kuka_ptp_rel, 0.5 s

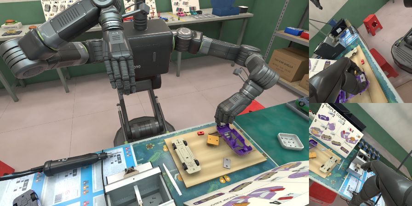R joints 121 39 -63 117 -97 109 -107, 449 -131 1052, 0 0 -100, 100 0 0, 96, tips 15 -12 123, 21 106 124, 4 106 125, -13 107 122, -28 104 102. L joints 83 58 -65 97 110 -76 -53, 498 228 811, 0 -1 -100, -4 100 -1, 11, tips 15 -29 124, 15 -66 125, 6 -44 66, -10 -42 59, -22 -41 54. Torso joints 149. Base. Camera 907 -180 1312, -76 22 -61, 29 96 -2

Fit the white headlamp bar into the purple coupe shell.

L: PTP_REL {A1 -0.15, A2 -0.19, A3 -0.05, A4 -0.28, A5 -0.12, A6 0.10, A7 -0.20}
L: GRIP(0.0)
L: SET_thumb({thumb_x 0.6, thumb_y 0.2, thumb_z 0.9})
